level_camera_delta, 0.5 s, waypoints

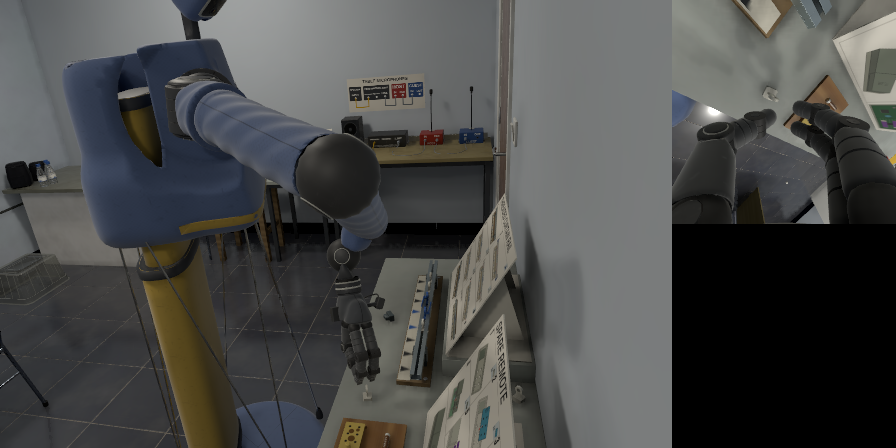R -17 718 907, 5 92 -39, 40 -38 -84, 19, tips 0 -22 177, 15 21 178, -15 20 178. Base. Camera 798, -4 37 93, 99 10 0

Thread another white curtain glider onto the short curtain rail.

R501544500499472501499t500500500i500499500m500500500 B500500500
